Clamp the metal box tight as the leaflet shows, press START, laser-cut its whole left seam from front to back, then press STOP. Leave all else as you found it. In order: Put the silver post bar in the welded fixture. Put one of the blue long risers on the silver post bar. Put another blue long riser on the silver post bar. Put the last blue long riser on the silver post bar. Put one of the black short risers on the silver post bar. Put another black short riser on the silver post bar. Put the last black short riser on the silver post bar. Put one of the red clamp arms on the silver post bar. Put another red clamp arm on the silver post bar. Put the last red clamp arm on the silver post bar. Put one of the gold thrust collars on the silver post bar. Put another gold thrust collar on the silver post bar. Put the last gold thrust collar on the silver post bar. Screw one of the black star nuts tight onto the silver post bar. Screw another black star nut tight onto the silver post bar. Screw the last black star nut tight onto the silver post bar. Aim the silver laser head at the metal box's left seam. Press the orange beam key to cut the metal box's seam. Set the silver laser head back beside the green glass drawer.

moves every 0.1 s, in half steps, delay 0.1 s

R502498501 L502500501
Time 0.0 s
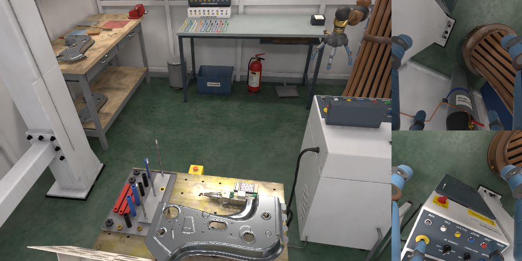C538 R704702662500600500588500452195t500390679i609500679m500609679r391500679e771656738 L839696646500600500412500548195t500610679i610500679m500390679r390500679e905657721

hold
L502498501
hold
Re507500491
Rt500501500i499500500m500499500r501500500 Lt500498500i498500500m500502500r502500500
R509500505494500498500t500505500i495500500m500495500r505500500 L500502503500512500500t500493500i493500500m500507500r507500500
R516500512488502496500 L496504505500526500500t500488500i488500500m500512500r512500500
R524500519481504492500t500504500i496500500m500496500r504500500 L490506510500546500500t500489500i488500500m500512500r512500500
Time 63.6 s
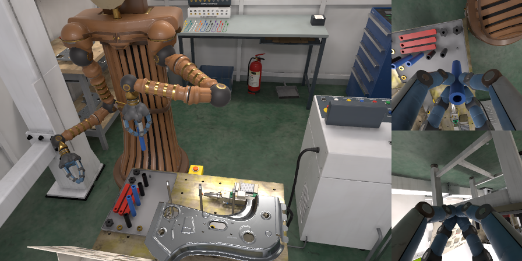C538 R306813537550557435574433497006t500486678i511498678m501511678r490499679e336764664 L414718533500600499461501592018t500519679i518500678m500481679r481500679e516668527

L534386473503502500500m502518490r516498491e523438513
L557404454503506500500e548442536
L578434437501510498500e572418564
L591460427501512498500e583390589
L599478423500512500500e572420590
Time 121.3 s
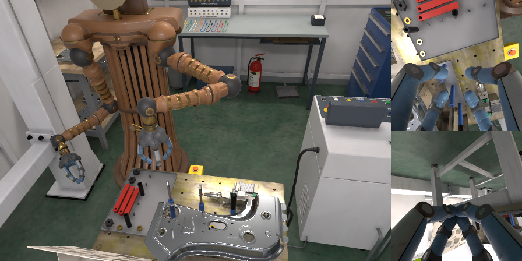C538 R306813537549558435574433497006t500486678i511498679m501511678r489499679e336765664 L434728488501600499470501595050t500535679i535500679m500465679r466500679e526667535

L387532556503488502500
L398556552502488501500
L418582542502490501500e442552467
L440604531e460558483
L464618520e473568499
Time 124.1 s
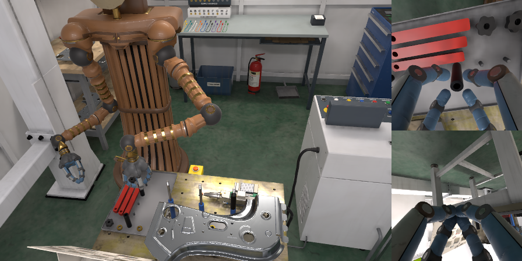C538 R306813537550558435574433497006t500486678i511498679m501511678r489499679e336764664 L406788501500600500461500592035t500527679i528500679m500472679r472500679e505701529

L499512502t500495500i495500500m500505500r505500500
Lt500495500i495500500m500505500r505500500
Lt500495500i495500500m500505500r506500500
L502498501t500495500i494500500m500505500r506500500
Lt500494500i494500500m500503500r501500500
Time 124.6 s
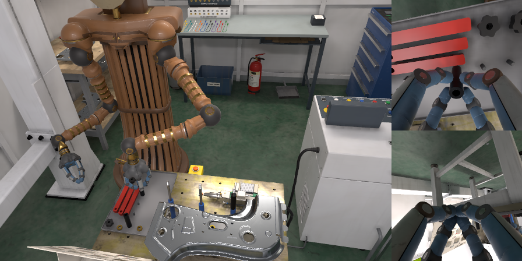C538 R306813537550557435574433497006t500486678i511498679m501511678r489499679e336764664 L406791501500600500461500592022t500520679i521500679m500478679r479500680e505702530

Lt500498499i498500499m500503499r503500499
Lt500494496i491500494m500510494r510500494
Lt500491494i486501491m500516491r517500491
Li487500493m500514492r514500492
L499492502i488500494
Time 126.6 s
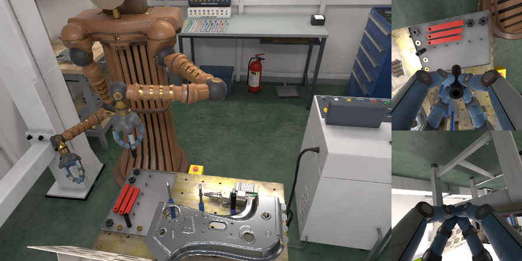C538 R306813537550557435574433497006t500486678i511498679m501511678r489499679e336764664 L415710496500600500464500593018t500517678i518500678m500480679r481500679e515658525

L608470435500518500500e560454550
L613484431501518498500e556454552
L612490430498516499500e545462546
L612492433498516499500e536480539
L612494433498516499500e526498528
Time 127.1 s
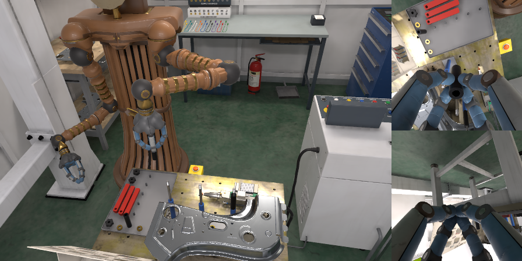C538 R306813537550557435574433497006t500486678i511498679m501511678r489499679e336764664 L445704477499600500480499598018t500517678i518500678m500480679r481500679e529647539

L612494433498516499500e519508521
L610492432498516499500e516506518
L609494433498516499500e507498508
L601494437497516498500e502500501
L584494449497514498500e500500500
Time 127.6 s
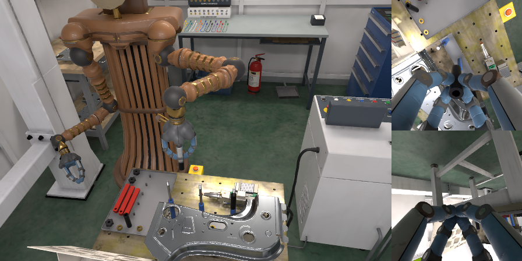C538 R306813537550558435574433497006t500486678i511498679m501511678r489499679e336764664 L476703458499600501496499600018t500517678i518500678m500480679r481500679e533648543

L564496461498510496500e497498498
L540496475498506496500e493500492
L520496488e497498498
L507498495498500499500
hold
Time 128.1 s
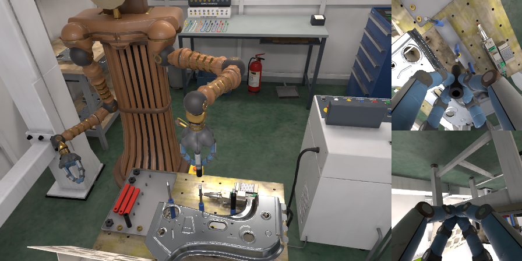C538 R306813537550558435574433497006t500486678i511498679m501511678r489499679e336764664 L489702450500600500503500600018t500517678i518500678m500480679r481500679e533648543

hold
hold
L498496503
hold
L496496505
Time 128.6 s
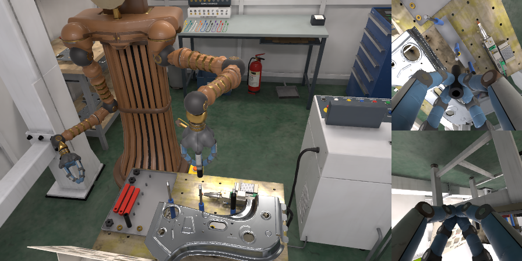C538 R306813537550558435574433497006t500486678i511498679m501511678r489499679e336764664 L489702450500600500503500600018t500517678i518500678m500480679r481500679e533648543

hold
L498496503
L498496503
hold
Li484500491
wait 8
L498518503
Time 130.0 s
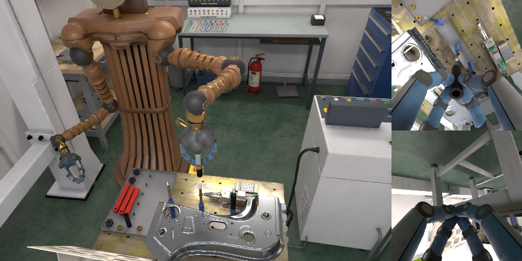C538 R306813537550558435574433497006t500486678i511498679m501511678r489499679e336764664 L489702450500600500503500600018t500517678i518499678m500480679r481500679e533648543

L495540506
L497550508
L497546508e503524502
L496536505
L498524503
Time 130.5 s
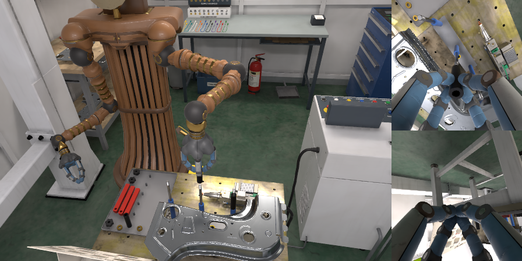C538 R306813537550558435574433497006t500486678i511498679m501511678r489499679e336765664 L489715451500600500503500600018t500517678i518499678m500480679r481500679e534654544

L498516503
L498512503
L498508503
L498508503
L499512502
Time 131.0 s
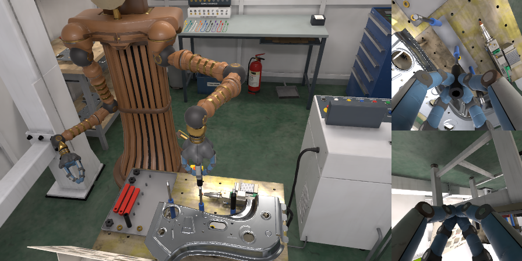C538 R306813537550558435574433497006t500486678i511498679m501511678r489499679e336765664 L488719451500600500503500600018t500517678i518499678m500480679r481500679e534657544

L499514502
L499508502
hold
Lt499489494i484501492r518498490
L498496503
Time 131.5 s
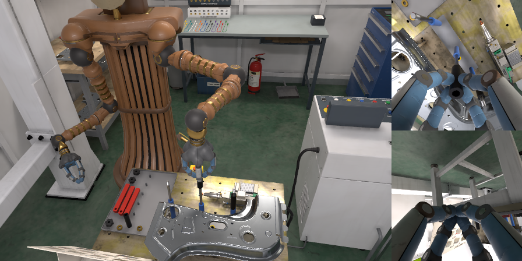C538 R306813537550558435574433497006t500486678i511498679m501511678r489499679e336765664 L488721451500600500503500600018t500517678i519500678m500480679r481500679e534658544

hold
L498508503t499490494i486501492m501516491r516498491
L498530503t499491495i487501493m501515492r514498492e498514499
L498552503t499492496i488501494m501514493r513498493e498522499
L499566502t499492496i489500494m501513493
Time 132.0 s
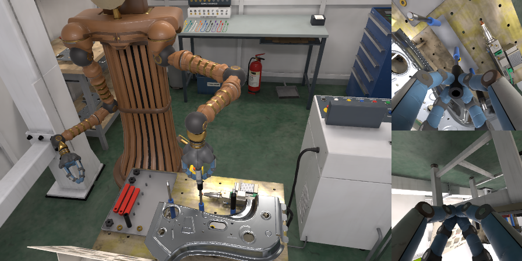C538 R306813537550557435574433497006t500486678i511498679m501511678r489499679e336765664 L488728451500600500503500600018t500518678i519500679m501480679r481500679e534661544

L499574502t499492496m501512494r512499494
L496574502t499493496i490500495
L496568502t499493496r511499494e494536501
L498552503t499493496e494524498
L498538503
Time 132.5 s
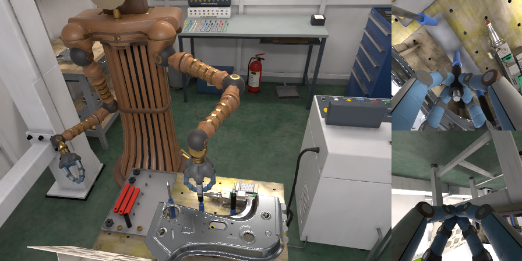C538 R306813537550557435574433497006t500486678i511498679m501511678r489499679e336764663 L488747451500600501503499600018t500518679i519500679m501480679r481500679e533671545

L496530502
L499520502m500511495r511499495
L498508503t499493496
Lt499493497
Li491500495
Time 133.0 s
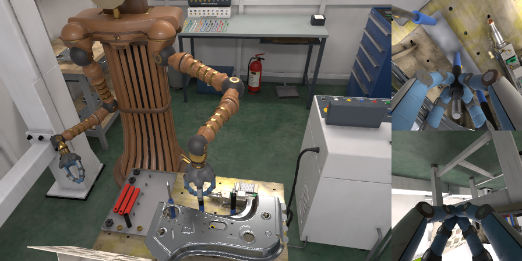C538 R306813537550557435574433497006t500486678i511498679m501511678r489499679e336764663 L488751451500600500503500600018t500518679i519500679m500480679r481500679e533674545

hold
Lt499495497i493500496m500508496r508499496
Lt500498499i498500499m500503499r503500499
L498504503500502500500t500501500i501500500m500499500r499500500
Lt500501500i501500500r499500500
L498498503500500500500t500502500i502500500m500498500r498500500
L499472502t500502500i502500500m500498500r498500500
L498442503t500506499i506500500m500494499r494500499
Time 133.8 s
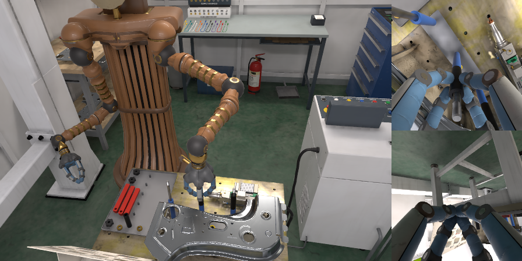C538 R306813537550558435574433497006t500486678i511498679m501511678r489499679e336764663 L488752451500600500504500600023t500520679i521500679m500478679r478500679e533674545

L495410503t500511499i511500500m500489499r489500499e504452495
L483392502500498500500t500513500i512500500m500488500r488500500e499440489
L442410502500492500500e483452474
L401444503502486501500e464476456
L375476503503482500500e449492445
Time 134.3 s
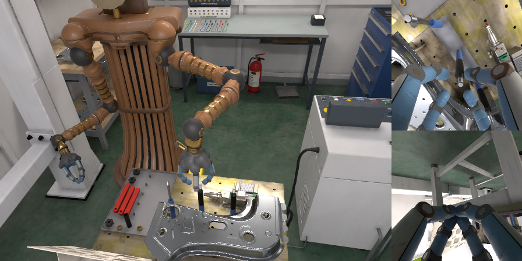C538 R306813537549557435574433497006t500486678i511498679m501511678r489499679e336764664 L479729451500600499500501600049t500534679i533500678m500466679r466500679e531662540

L367492504501482498500e442500441
L365498506500482500500i501500500e441504446
L367496507499482502500e434500442
L368498505499482502500e428502443
L367498504500484500500e421506445
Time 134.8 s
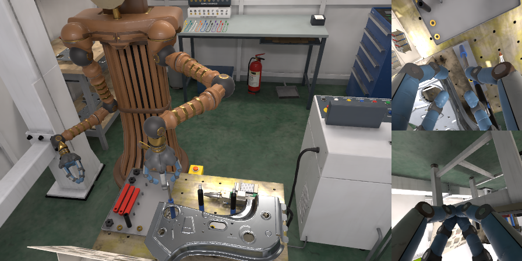C538 R306813537549558435574433497006t500486678i511498679m501511678r489499679e336764664 L443728452500600500482500598050t500535679i535500679m500465679r465500679e514662525

Re497500498 L367502504500482500500e415506446
L368516505499480502500e414510450
L375538506499480502500e412526456
L388556503499482502500e416534464
L412590504499488502500e432550477
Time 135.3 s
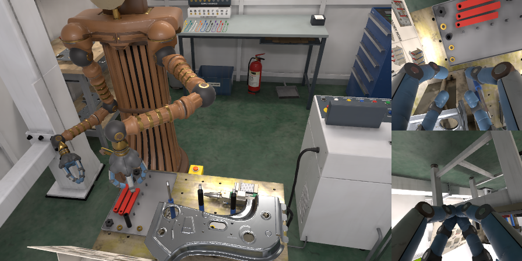C538 R306813537550558435574433497006t500486678i511498679m501511678r489499679e336764664 L408733453501600501464500593050t500535679i535500679m500465679r465500679e490666512

L441612504e449562487
L468624502e467570500
L488626503e479570507
L498614503e485562509
L503596502e490552510
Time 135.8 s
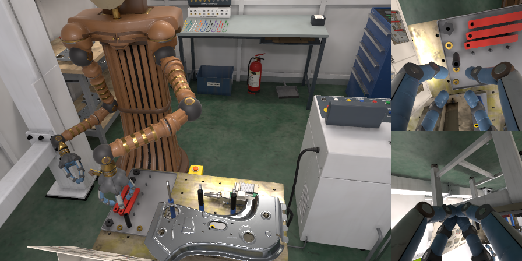C538 R306813537550558435574433497006t500486678i511498679m501511678r489499679e336764664 L396765453501600501460499592050t500535679i535500679m500465679r465500679e480683511

L503568502e494538508
L504542501e493526505
L503518502e498512503
L502504501
hold
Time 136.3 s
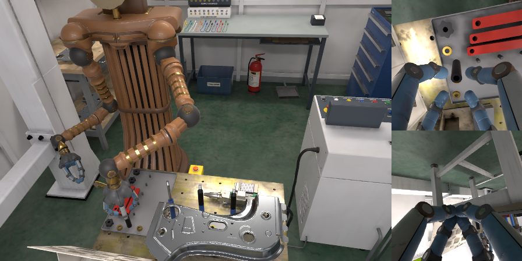C538 R306813537550557435574433497006t500486678i511498679m501511678r489499679e336764664 L396778453500600500461500592050t500535679i535500679m500465679r465500679e479688512

hold
hold
hold
L502498501
L504500501
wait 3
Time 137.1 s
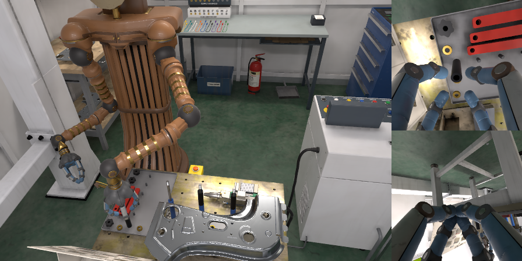C538 R306813537550557435574433497006t500486678i511498679m501511678r489499679e336764664 L396779453500600500461500592050t500535679i535500679m500465679r465500679e480688513

L499514502t500497500i498500500m500503500r503500500
L499530502t500495500i496500500m500505500r506500500
L500540503t500495500i496500500
L502540501t500495500i495500500m500505500r506500500
L499534502t500495500i495500500m500505500r506500500
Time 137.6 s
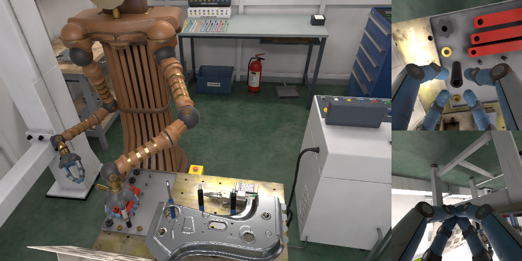C538 R306813537550557435574433497006t500486678i511498679m501511678r489499679e336764664 L396786453500600500461500592041t500530679i532500679m500469679r470500679e478693514

L499524502t500495500i495500500m500505500r506500500e490510500
L500512503t500495500i495500500m500505500r506500499
Lt500495500i495500500m500505500r506500499
Lt500495500i495500500m500505500r506500500
Lt500495500i495500500m500506500r505500500
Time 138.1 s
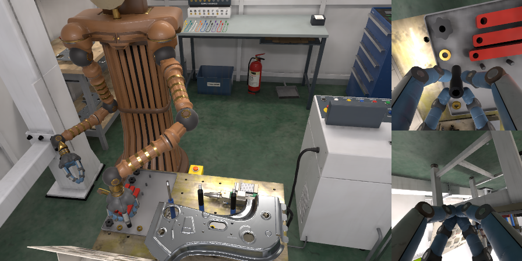C538 R306813537550557435574433497006t500486678i511498679m501511678r489499679e336764664 L396791453500600500461500592027t500523679i525500679m500476679r478500679e477695514

L500498500t500495500i495500500m500506500r505500500
Lt500495500i495500500m500506500
Lt500497498i495500497m500505497r506500497
Lt500493495i489500493m500512492r513500492
Lt500489492i483500489m500518488r519500488
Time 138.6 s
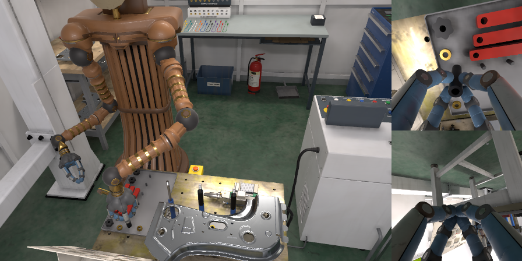C538 R306813537550557435574433497006t500486678i511498679m501511678r489499679e336764664 L396791453500600500461500592020t500519680i521500679m500479680r482500680e477695514

L500494503t500488493
L500472503r517499490
L500446500
L500424500e510462490
L500410503e512452489
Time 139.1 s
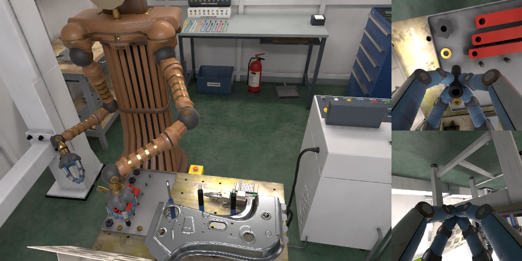C538 R306813537550557435574433497006t500486678i511498679m501511678r489499679e336764664 L396783453500600500461500592018t500518678i520500678m500481678r483501678e479690513

L502388501e510446487
L500372500e510438487
L499366502e507432488
L499364502e502434488
L500364503e502432491
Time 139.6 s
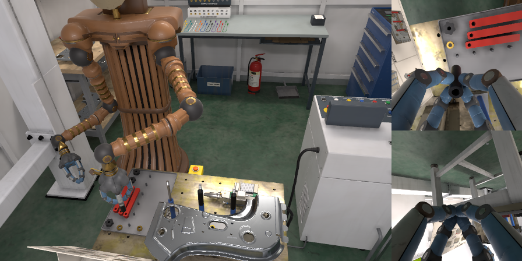C538 R306813537550557435574433497006t500486678i511498679m501511678r489499679e336764664 L396751453500600499461501592018t500518678i520500678m500481678r483501678e484672510

L503364502e501428493
L513364503i484501492r517498490e507428498
L530370504e516438502
L561388507e537446514
L589410510e560454527
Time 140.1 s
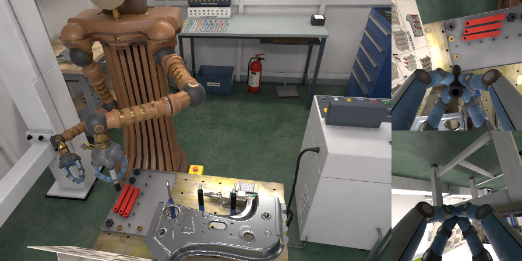C538 R306813537550557435574433497006t500486678i511498679m501511678r489499679e336764664 L401715453500600499461501592018t500518678i520500678m500481678r483500678e490654511

Re498502496 L615442512e578476536
L628466512e585488544
L634482512503500500500e587496551
L631490512e582502555
L614490511
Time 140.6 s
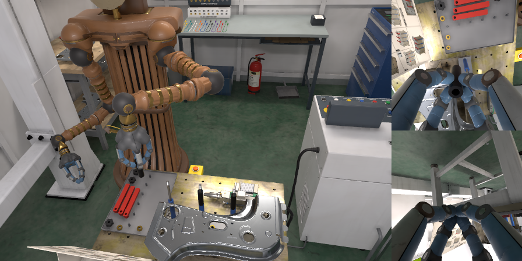C538 R306813537550557435574433497006t500486678i511498679m501511678r489499679e336765664 L434703456499600500461500592018t500518678i520500678m500481678r483500678e514650525

L594492511
L565492508
L539496505
L515498504
hold
